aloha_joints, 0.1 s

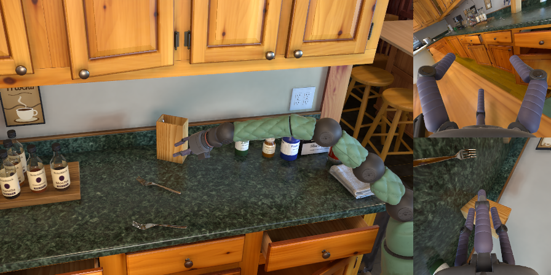R joints 74 31 -5 62 -35 22 -88, 192 -1006 154, 4 -80 -59, 58 -46 67, 40. L joints 15 18 22 101 66 78 44, 486 69 135, 6 -100 -7, -99 -7 11, 102. Torso joints 150. Camera 1432 -213 1133, -75 -41 -53, -50 86 4
[0.269, 0.321, 0.376, 1.764, 1.151, 1.370, 0.765, 1.00, 1.298, 0.541, -0.089, 1.088, -0.610, 0.388, -1.541, 0.39, 0.150]

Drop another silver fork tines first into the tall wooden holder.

[0.269, 0.321, 0.376, 1.763, 1.151, 1.370, 0.765, 1.00, 1.271, 0.616, -0.105, 1.037, -0.464, 0.448, -1.871, 0.39, 0.150]
